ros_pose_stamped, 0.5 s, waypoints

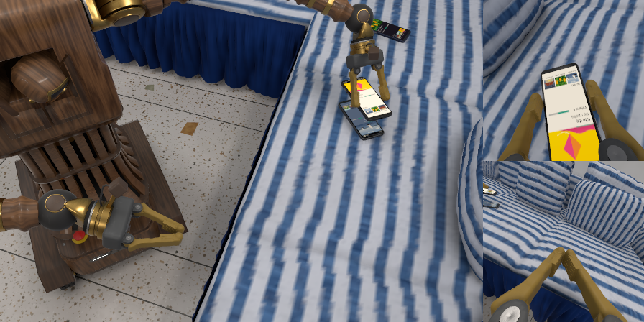R 551 156 618, 52 82 -26, 85 -52 6, 0. L 361 773 530, 68 -11 -73, -15 -99 1, 74. Camera 897 115 1279, -54 27 -80, 45 89 0
right_pose: {position: {x: 0.5513, y: 0.1562, z: 0.6182}, orientation: {x: -0.682, y: -0.405, z: -0.543, w: 0.277}}
right_gripper: {position: 0.0000}
left_pose: {position: {x: 0.3609, y: 0.7732, z: 0.5296}, orientation: {x: 0.927, y: -0.067, z: 0.368, w: 0.033}}
left_gripper: {position: 0.0738}

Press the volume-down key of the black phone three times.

right_pose: {position: {x: 0.5513, y: 0.1560, z: 0.6183}, orientation: {x: -0.682, y: -0.405, z: -0.543, w: 0.277}}
right_gripper: {position: 0.0702}
left_pose: {position: {x: 0.3676, y: 0.7729, z: 0.5124}, orientation: {x: 0.929, y: -0.078, z: 0.361, w: 0.021}}
left_gripper: {position: 0.0644}
